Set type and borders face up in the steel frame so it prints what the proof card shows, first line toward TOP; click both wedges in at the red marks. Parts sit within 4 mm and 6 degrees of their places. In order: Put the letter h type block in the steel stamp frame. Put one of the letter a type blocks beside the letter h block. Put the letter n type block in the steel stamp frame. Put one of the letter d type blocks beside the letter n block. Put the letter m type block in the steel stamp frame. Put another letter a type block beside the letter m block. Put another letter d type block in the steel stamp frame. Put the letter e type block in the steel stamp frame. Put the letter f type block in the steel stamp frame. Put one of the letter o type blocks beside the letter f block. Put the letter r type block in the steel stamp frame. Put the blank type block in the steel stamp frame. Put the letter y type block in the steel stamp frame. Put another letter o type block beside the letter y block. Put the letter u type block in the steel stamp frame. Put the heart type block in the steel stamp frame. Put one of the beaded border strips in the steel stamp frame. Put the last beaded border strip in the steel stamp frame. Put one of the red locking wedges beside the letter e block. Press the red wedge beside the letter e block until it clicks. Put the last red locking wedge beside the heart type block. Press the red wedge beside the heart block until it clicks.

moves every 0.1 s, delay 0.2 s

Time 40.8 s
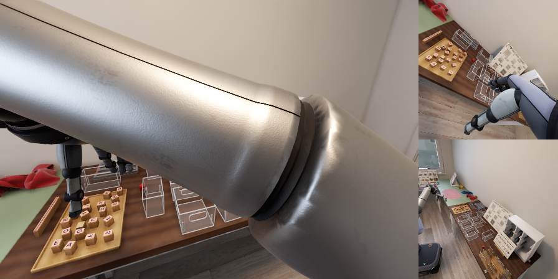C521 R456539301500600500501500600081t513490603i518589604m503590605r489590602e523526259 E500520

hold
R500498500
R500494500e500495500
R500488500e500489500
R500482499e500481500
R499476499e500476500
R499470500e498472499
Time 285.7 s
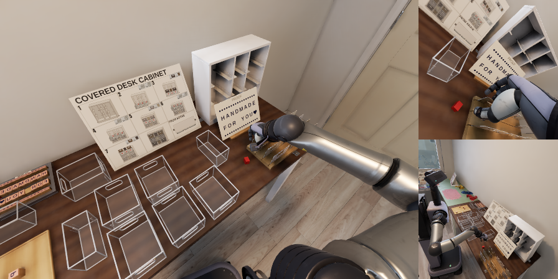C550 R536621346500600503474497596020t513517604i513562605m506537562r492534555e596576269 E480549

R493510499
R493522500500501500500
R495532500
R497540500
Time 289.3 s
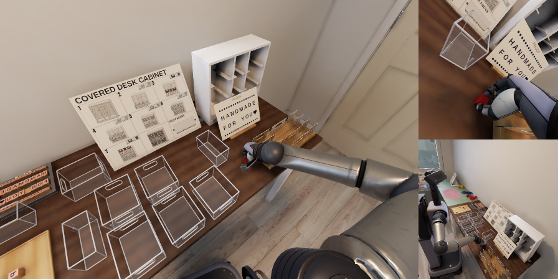C550 R534647346499600503476497597008t513524604i513554605m506537560r492534553e593576276 E480549

R499448499m500500497r500500498
R498439499501500500500
R496440499500502500500m500500497r500500498
R486452498500508500500
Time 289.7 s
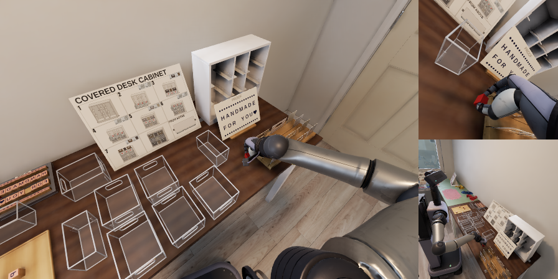C550 R534637346499600503476497597008t513525604i514554605m506537557r492534551e595576273 E480549

R476468497500514500500
R470484496500517500500m500501498r500501498
R472493497500516500500
R481497498500511500500
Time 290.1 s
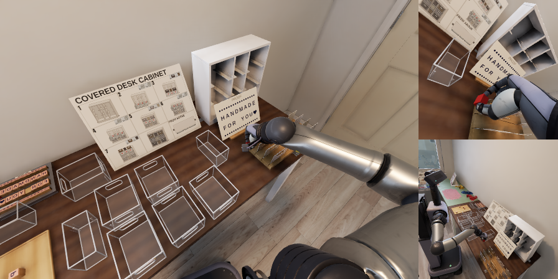C550 R531621346499600504482496598008t513525604i514554605m506537554r492534549e594574274 E480549

R490499499
Rr500501499
hold
hold
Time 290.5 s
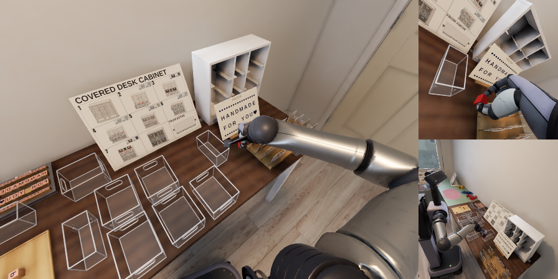C550 R524619345500600504496496600009t513525604i514554605m506538553r492535548e590571281 E480549

hold
B501503506
B503507517
B506513529
B508518541
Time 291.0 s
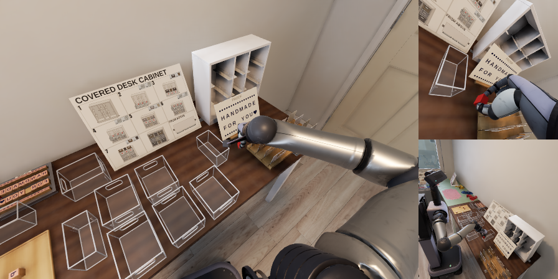C550 R524619345500600504497496600009t513525604i514554605m506538553r492536547e590571281 E480549

B510523552
B512527562
B513531569
B514534575
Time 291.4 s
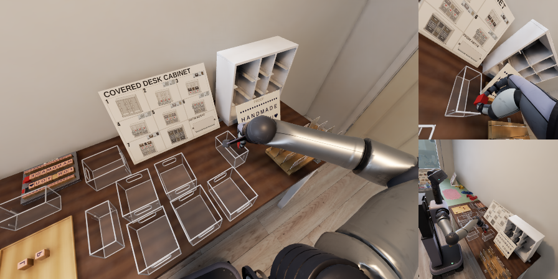C550 R524619345500600504496496600009t513525604i514554605m506538553r492536547e590570281 E480549

B514535580
B515536583
B515537583
B515536581
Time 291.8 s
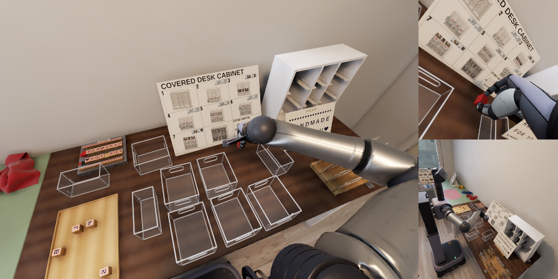C550 R524619345500600504496496600009t513525604i514554605m506538553r492536547e590570281 E480549

B513534577
B512531571
B512528564
B511524555
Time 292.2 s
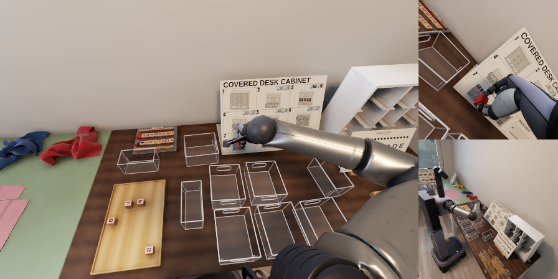C550 R524619345500600504496496600009t513525604i514554605m506538553r492536547e591570281 E480549

B509520544
Rt502513496 B506514533
B504509521
hold
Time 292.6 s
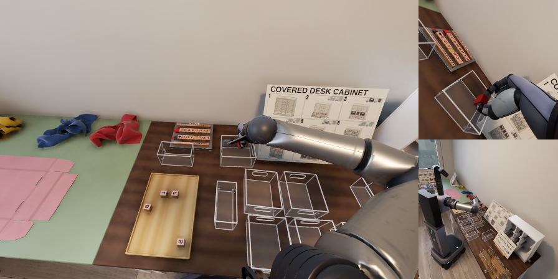C550 R524619345500600503496497600009t513525604i514554605m506538553r492536547e591570281 E480549

hold
hold
R499499499
hold
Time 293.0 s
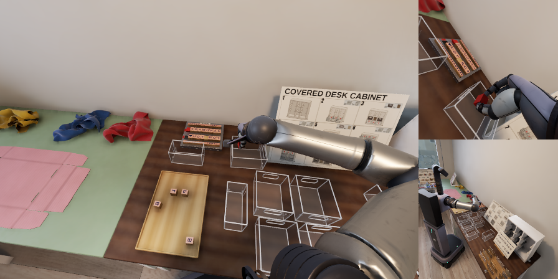C550 R524619345500600504497496600009t513525604i514554605m506538553r492536547e590571281 E480549

hold
hold
R498499500
R493499503
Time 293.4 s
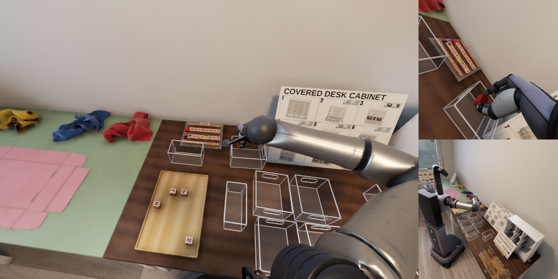C550 R524619345500600504496496600009t513525604i514554605m506538553r492536547e590571281 E480549

R486499507500501500500
R471500515500502500500
R457500524500504500500
R443500532500504500500
R434499536500505500500
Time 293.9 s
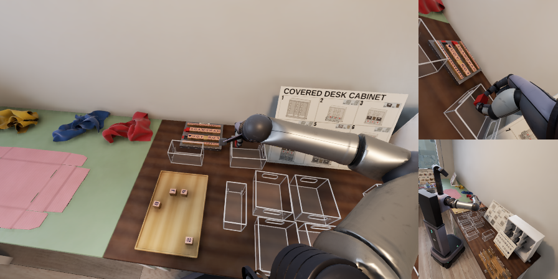C550 R521619347500600504497496600009t513525604i514554605m506538553r492536547e587569285 E480549

R429499538500505500500
R427500539500505501500e424492543
R427504539501505501500e421500536
R428510539501505501500e419508529
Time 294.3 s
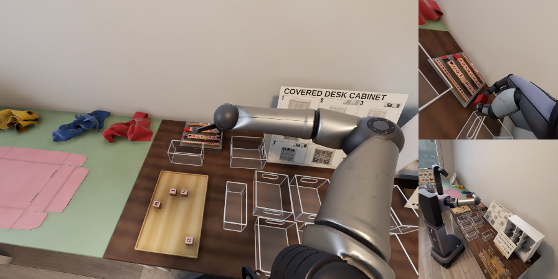C550 R502619358501600503502497600009t513525604i514554605m506538553r492536547e569562301 E480549

R433523536501505500500e420518522
R441535532501504500500e427525514
R456545523501503500500
R471548515
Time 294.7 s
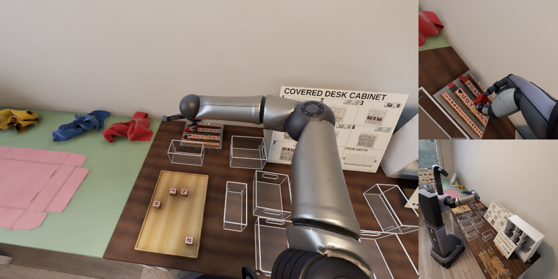C550 R480622371500600503508497600009t513525604i514554605m506538553r492536547e544563312 E480549

R485541507
R494530503501501501500
R498517501
hold
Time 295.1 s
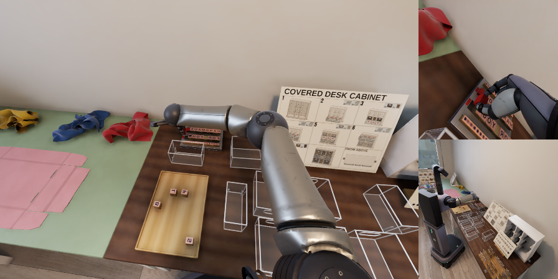C550 R468636377501600503511497599009t513525604i514554605m506538553r492536547e528572314 E480549

hold
hold
hold
hold
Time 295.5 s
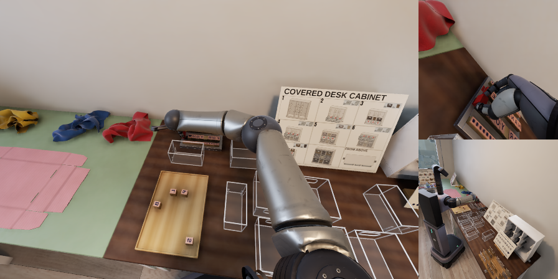C550 R468641378500600503512497599009t513525604i514554605m506538553r492536547e526574314 E480549

hold
R500498498
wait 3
R501499499
R502500498500501499500
R504500498500502498500
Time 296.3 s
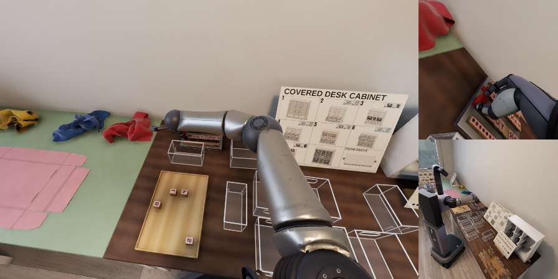C550 R468641378500600504512497599009t513525604i514554605m506538553r492536547e526574314 E480549

R506501497500503498500
R507500497500502498500
R507501498
R504502499
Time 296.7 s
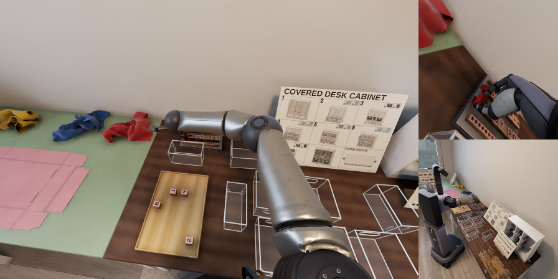C550 R469641377501600503514496599009t513525604i514554605m506538553r492536547e527574314 E480549

R502504499
R500506499
R499507499
R499506499
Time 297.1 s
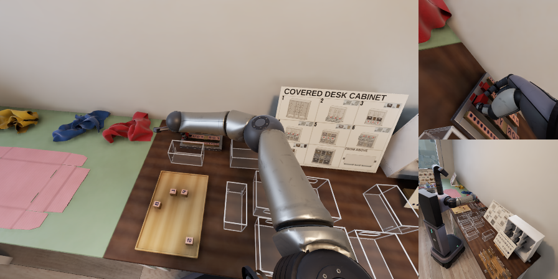C550 R471642377502600503514496599009t514525604i514554605m506538553r492536547e527574314 E480549

hold
hold
hold
R500498499500500501500t501510497i501489497
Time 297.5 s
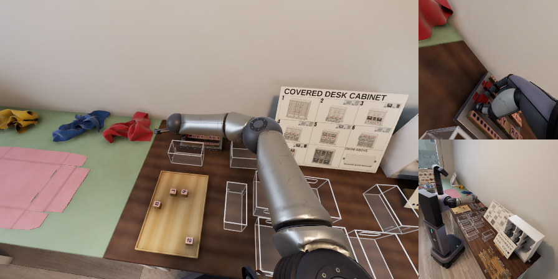C550 R471644377502600503514496599009t514525604i514554605m506538553r492536547e527575314 E480549

R500498499500500502500t500504499i500496499
R500497499t500499500i500501500
R500496499t500498500i500502500
R500494499t500497500i500503500
R500491499501500500500
